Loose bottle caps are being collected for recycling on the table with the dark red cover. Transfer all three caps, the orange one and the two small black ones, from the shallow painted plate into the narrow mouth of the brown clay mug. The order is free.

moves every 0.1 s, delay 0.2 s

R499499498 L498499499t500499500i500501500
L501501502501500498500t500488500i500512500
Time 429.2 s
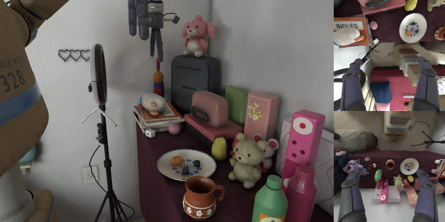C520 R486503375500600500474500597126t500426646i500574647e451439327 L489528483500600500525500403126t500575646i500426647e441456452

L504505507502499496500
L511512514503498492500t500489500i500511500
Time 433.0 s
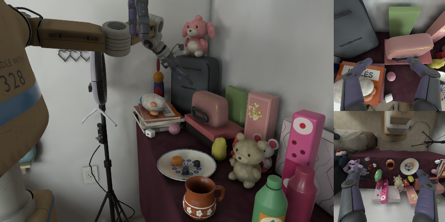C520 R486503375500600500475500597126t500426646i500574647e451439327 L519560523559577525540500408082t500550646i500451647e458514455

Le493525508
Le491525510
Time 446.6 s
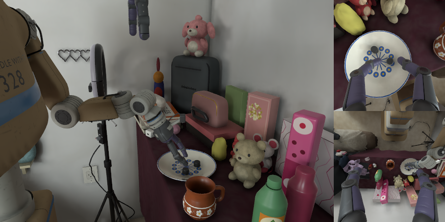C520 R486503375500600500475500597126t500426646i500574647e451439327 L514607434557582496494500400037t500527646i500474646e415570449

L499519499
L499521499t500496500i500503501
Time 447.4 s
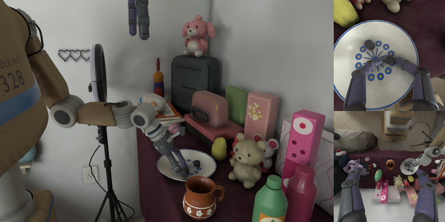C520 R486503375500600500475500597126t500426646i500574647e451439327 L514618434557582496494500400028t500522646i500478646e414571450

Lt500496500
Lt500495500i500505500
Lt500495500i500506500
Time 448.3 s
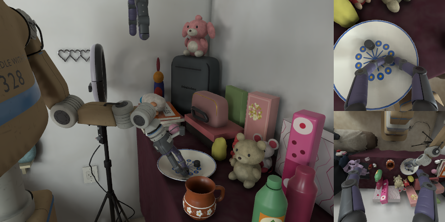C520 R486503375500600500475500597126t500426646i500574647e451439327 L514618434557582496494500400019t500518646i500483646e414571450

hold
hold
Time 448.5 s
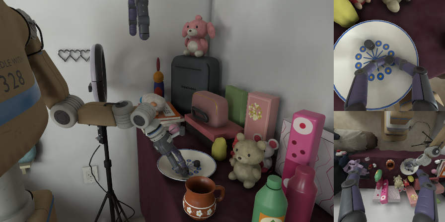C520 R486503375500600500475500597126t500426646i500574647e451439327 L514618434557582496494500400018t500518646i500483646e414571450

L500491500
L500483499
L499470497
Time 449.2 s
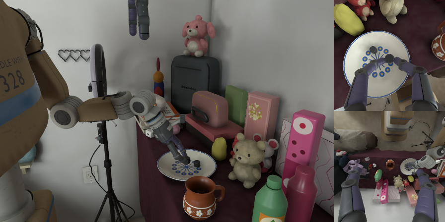C520 R486503375500600500475500597126t500426646i500574647e451439327 L514602432557582496493500400017t500517646i500484646e416570447

L503473460499506496500t500493498i500509497
L503484454499507494500t500496499i500505499
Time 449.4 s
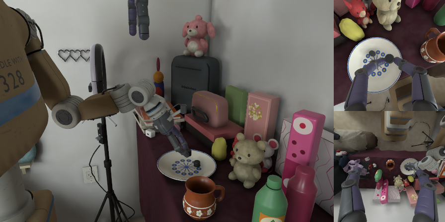C520 R486503375500600500475500597126t500426646i500574647e451439327 L514594426557582495491500400017t500517646i500484646e419569444

L503492450500507494500t500497499i500504499
L503499451499507495500t500496499i500505499e513492500
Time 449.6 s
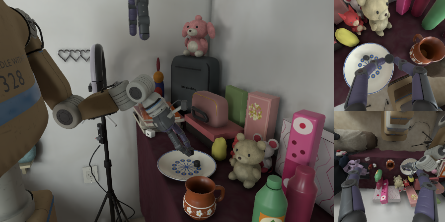C520 R486503374500600500475500597126t500426646i500574647e451439327 L516590416560579491486500401017t500518646i500483646e421568443

L503501451499507495500t500495498i500507498e514492496
L502502457499506496500t500494498i500508497e511493493
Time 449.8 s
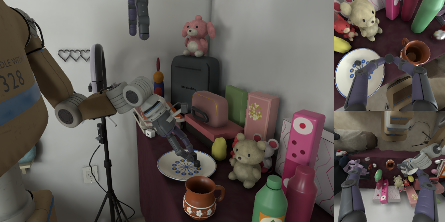C520 R486503374500600500475500597126t500426646i500574647e451439327 L517590406563577489482501402018t500518646i500483647e423566443

L501502465499505497500t500493497i500510496e509494492
L501500476499503498500t500493497i500511496
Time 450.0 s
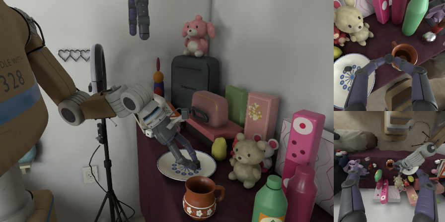C520 R486503374500600500475500597126t500426646i500574647e451439327 L518591396564575486477501403018t500517646i500483647e426565442

L500500485499502498500t500495498i500507498
L499499493t500497499i500505499
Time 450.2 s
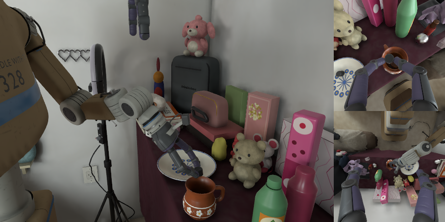C520 R486503374500600500475500597126t500426646i500574647e451439327 L518591390565574484475501403017t500517645i500483646e428564441

hold
hold
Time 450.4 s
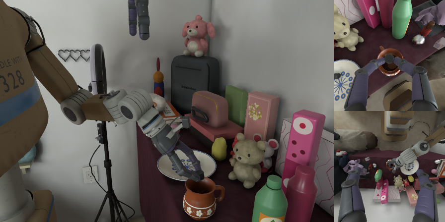C520 R486503374500600500475500597126t500426646i500574647e451439327 L518592389566573483474501403018t500517645i500483647e428563440

hold
L501502500
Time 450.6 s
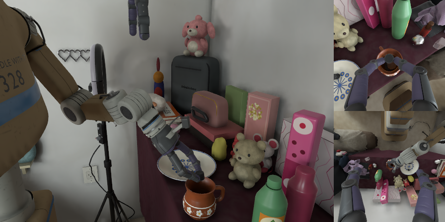C520 R486503374500600500475500597126t500426646i500574647e451439327 L518591389566573483474501403018t500518646i500483647e428563440

L503507499499500500500
L503511499
L502512499
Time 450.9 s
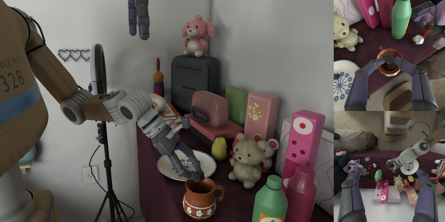C520 R486503374500600500475500597126t500426646i500574647e451439327 L519592388566573483474501403018t500518646i500483647e428563440

L500510499
L499506500t500498499i500504498
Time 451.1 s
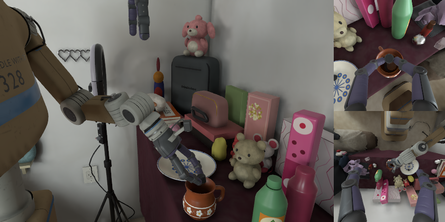C520 R486503374500600500475500597126t500426646i500574647e451439327 L520595388566573482474500403018t500518646i500483647e428563440

Lt500499500i500501500
Lt500501500i500499500
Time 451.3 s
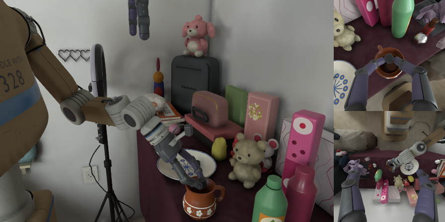C520 R486503374500600500475500597126t500426646i500574647e451439327 L520597388566573482474500403018t500518646i500483647e428563440

Lt500503500i500497500
Lt500504500i500496500
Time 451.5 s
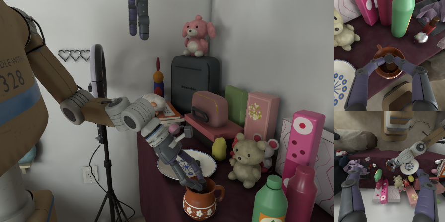C520 R486503374500600500475500597126t500426646i500574647e451439327 L520598388566573482474500403019t500518646i500482647e428564440

Li500496500
hold
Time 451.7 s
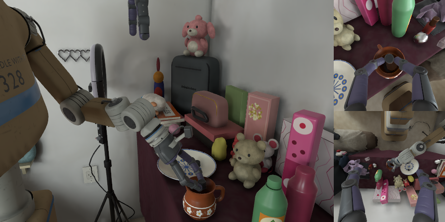C520 R486503374500600500475500597126t500426646i500574647e451439327 L520598388566573482474500403022t500520646i500481647e428564440

hold
hold
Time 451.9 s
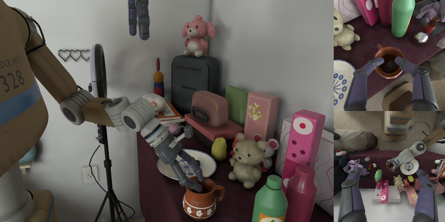C520 R486503374500600500475500597126t500426646i500574647e451439327 L520598388566573482474500403027t500522646i500478647e428564440

Lt500501500
hold
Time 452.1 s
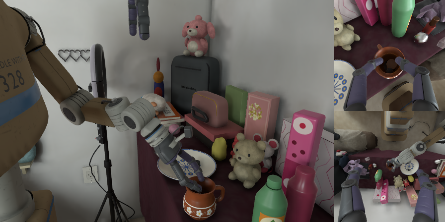C520 R486503374500600500475500597126t500426646i500574647e451439327 L520598388566573482474500403028t500522646i500478647e428564440

hold
L499492502
L500486507500499500500t500504500i500496499
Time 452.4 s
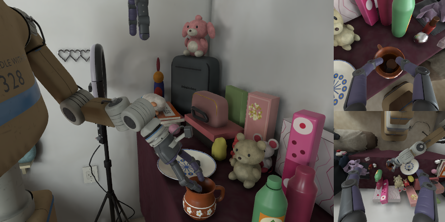C520 R486503374500600500475500597126t500426646i500574647e451439327 L520598388566573482474500403029t500523646i500477647e428564440

L502484521500496502500
L503485535501492504500
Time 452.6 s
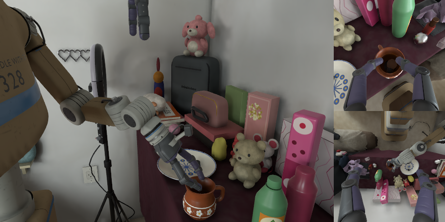C520 R486503374500600500475500597126t500426646i500574647e451439327 L520595389566573483475500403030t500524646i500477647e428564440

L503489545501491505500i500498500
L503494548501492504500
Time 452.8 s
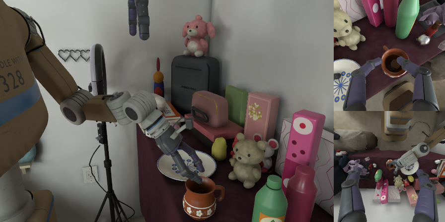C520 R486503374500600500475500597126t500426646i500574647e451439327 L521592397565575486480499402036t500527646i500474646e427564441

L504499550501493504500
L504502550501493504500
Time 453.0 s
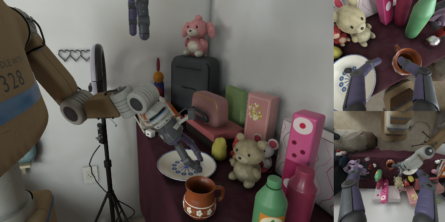C520 R486503374500600500475500597126t500426646i500574647e451439327 L521591407563577490486499401037t500527646i500474646e426565443

L504507550501492504500
L504511548501492504500e503498513
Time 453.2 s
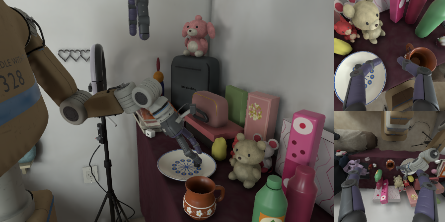C520 R486503375500600500475500597126t500426646i500574647e451439327 L522592418561579493490499400037t500527646i500474646e426565444

L504516546501492504500
L504520543501494503500
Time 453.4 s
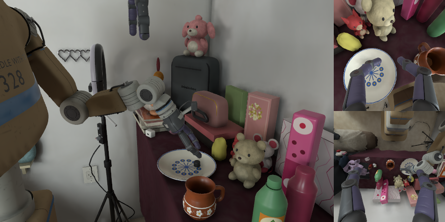C520 R486503374500600500475500597126t500426646i500574647e451439327 L523595428559581497496499400037t500527646i500474646e426565446

L502523534
L501521525500498500500
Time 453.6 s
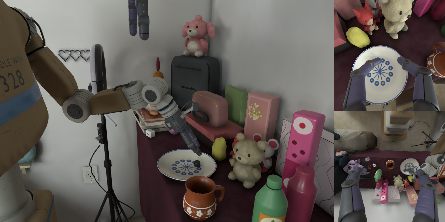C520 R486503375500600500475500597126t500426646i500574647e451439327 L524599438556583500501500400037t500527646i500474646e426565449

L500516516
L500510508
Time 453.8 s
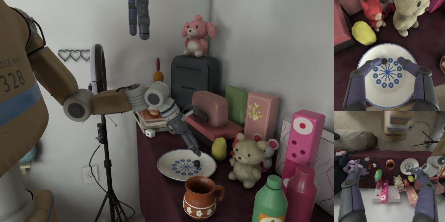C520 R486503375500600500475500597126t500426646i500574647e451439327 L525604444556583501502500400037t500527646i500474646e425565451

L499504502
hold
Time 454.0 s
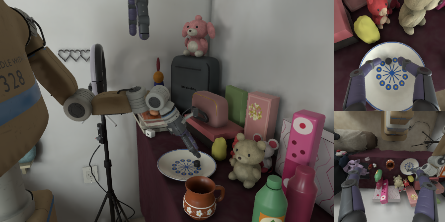C520 R486503375500600500475500597126t500426646i500574647e451439327 L525607446556583501502499400037t500527646i500474646e425565452

hold
hold
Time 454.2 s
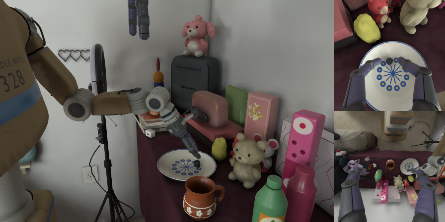C520 R486503375500600500475500597126t500426646i500574647e451439327 L525607446556583501503500400037t500527646i500474646e424565452

L499505500
L499512500
L500518499501501500500
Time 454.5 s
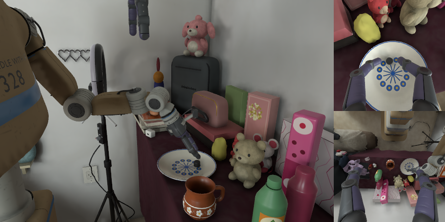C520 R486503375500600500475500597126t500426646i500574647e451439327 L525608446556583501503500400037t500527646i500474646e424565452

L500521499t500496500i500503500
L499517500t500497499i500504499
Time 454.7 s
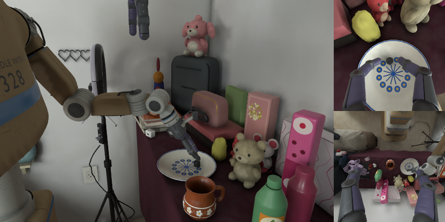C520 R486503375500600500475500597126t500426646i500574647e451439327 L525611446556583501502500400037t500527646i500474646e424565452

L498510500t500497500i500503500
L499504499t500498499i500504499
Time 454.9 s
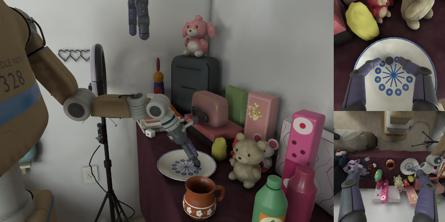C520 R486503375500600500475500597126t500426646i500574647e451439327 L525616446556583501502500400034t500525646i500475646e424565452

Lt500501501i500499501
L499498499t500497499i500504499
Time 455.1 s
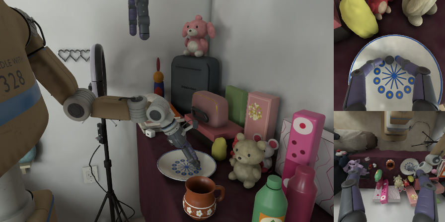C520 R486503375500600500475500597126t500426646i500574647e451439327 L525618446556583501502500400030t500524646i500477646e424565452

Lt500497501i500503501
Lt500496500
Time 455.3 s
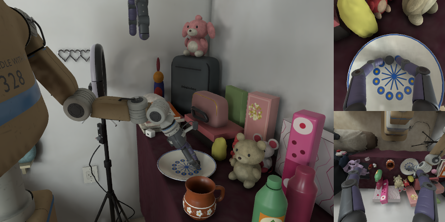C520 R486503375500600500475500597126t500426646i500574647e451439327 L525618446556583501502500400030t500524646i500477646e424565452

Lt500497501i500503501
Lt500495500i500504500
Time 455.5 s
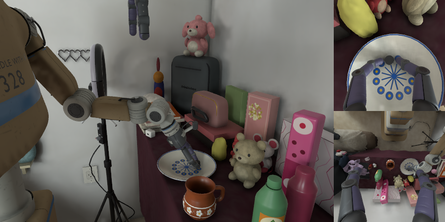C520 R486503375500600500475500597126t500426646i500574647e451439327 L525618446556583501502500400025t500521646i500480646e424565452

Li500505500
Lt500499500i500502500
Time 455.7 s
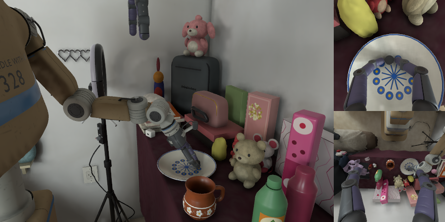C520 R486503375500600500475500597126t500426646i500574647e451439327 L525618446556583501502500400022t500520646i500481647e424565452

Lt500497499i500507498
Lt500493497i500511495
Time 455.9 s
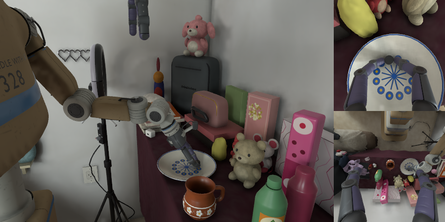C520 R486503375500600500475500597126t500426646i500574647e451439327 L525618446556583501502500400020t500518646i500481647e424565452

Lt500491496i500514494
hold
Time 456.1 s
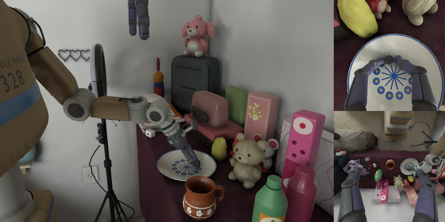C520 R486503375500600500475500597126t500426646i500574647e451439327 L525618446556583501502500400020t500518646i500482647e424565452

Lt500491497i500513496
hold
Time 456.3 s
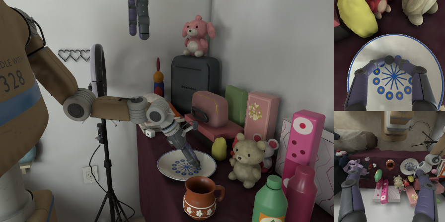C520 R486503375500600500475500597126t500426646i500574647e451439327 L525618446556583501502500400018t500518646i500483646e424565452

hold
L499490499
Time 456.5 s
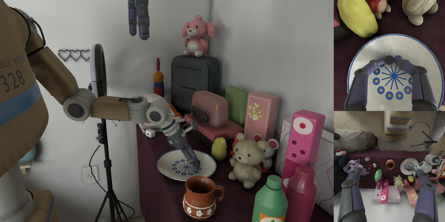C520 R486503375500600500475500597126t500426646i500574647e451439327 L525618446556583501502500400018t500518646i500483646e424565452

L499479499
L499463496e503498500
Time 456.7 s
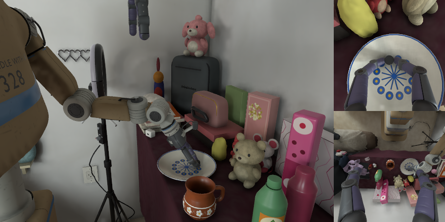C520 R486503375500600500475500597126t500426646i500574647e451439327 L525618446556583501502500400018t500517646i500483647e424565452

L498452491e506497496
L496450480500501499500e507497490
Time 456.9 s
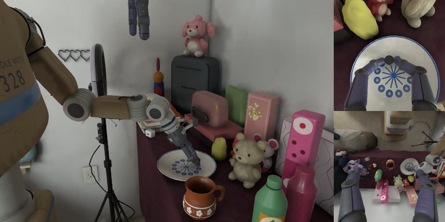C520 R486503375500600500475500597126t500426646i500574647e451439327 L525613446556583501502500400018t500517646i500483647e424565452

L495455468500503498500
L494466456500506497500
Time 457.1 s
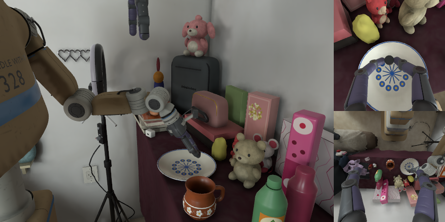C520 R486503375500600500475500597126t500426646i500574647e451439327 L524602444557582501502500400018t500517646i500483647e425565450

L493479448499507496500
L491491445499508495500
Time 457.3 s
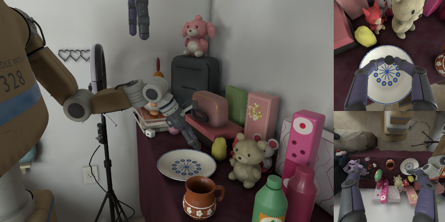C520 R486503375500600500475500597126t500426646i500574647e451439327 L524593436558581500499500400018t500517646i500483647e426565447

L491498443499508495500
L491501442499508495500
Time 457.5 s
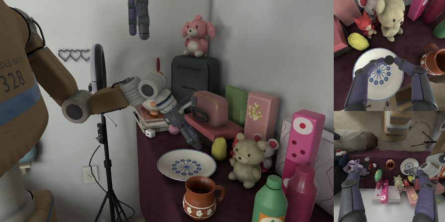C520 R486503374500600500475500597126t500426646i500574647e451439327 L522590425561580496493500400018t500517646i500483647e425565445

L492502443499507496500
L493502449499506496500e508494494
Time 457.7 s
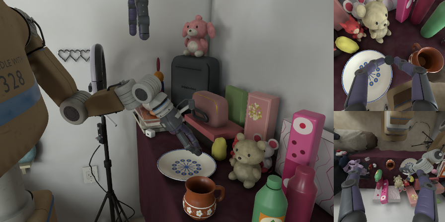C520 R486503375500600500475500597126t500426646i500574647e451439327 L521590412563577492488500401018t500517646i500483647e426565444

L493501456499506496500e508494493
L495500470e505496494
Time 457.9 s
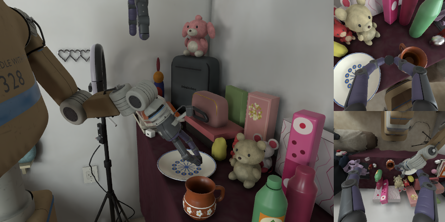C520 R486503375500600500475500597126t500426646i500574647e451439327 L520591400565575489483500401018t500517646i500483647e427564443

L496500481499503499500
L497499491
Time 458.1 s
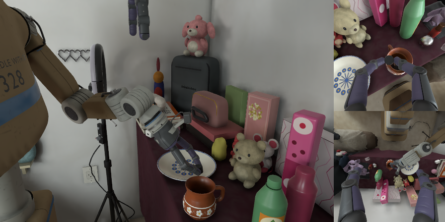C520 R486503374500600500475500597126t500426646i500574647e451439327 L519591392566574486479500402018t500517646i500483647e429563442

hold
hold
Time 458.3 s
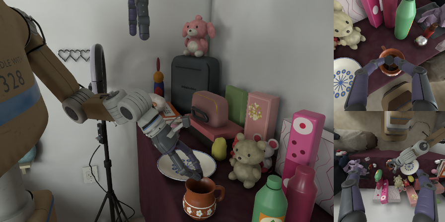C520 R486503374500600500475500597126t500426646i500574647e451439327 L518592389566573485478500402018t500517646i500483647e429563441

hold
L502503499
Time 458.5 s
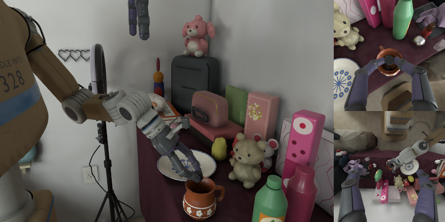C520 R486503374500600500475500597126t500426646i500574647e451439327 L518592389566573485478500403018t500517646i500483647e429563441

L504507499
L504510499500500499500
